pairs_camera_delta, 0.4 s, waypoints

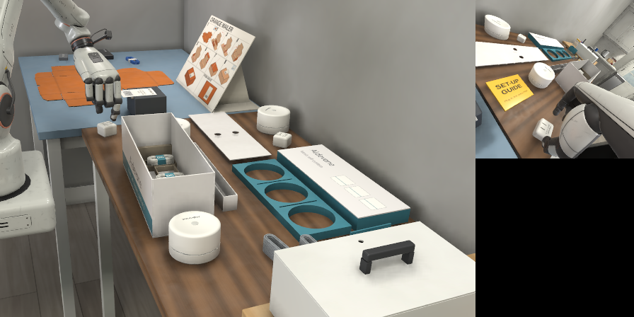R -401 -145 1705, -5 92 40, 69 32 -65, 36, tips 21 27 176, 21 106 178, 9 62 105, -14 57 94, -30 56 85. Base. Camera 655, 5 -91 -41

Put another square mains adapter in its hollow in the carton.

position x=-2 y=+34 z=+15 rotation rx=+0.2 ry=-0.1 rz=+0.0 grip=-1 thumb thumb_x=+0 thumb_y=+1 thumb_z=+0 index index_x=+0 index_y=+0 index_z=+0 middle middle_x=+0 middle_y=+0 middle_z=+0 ring ring_x=+0 ring_y=+0 ring_z=+0 little little_x=+0 little_y=+0 little_z=-1 | base forward=+0 left=+0 turn_left=+0.0
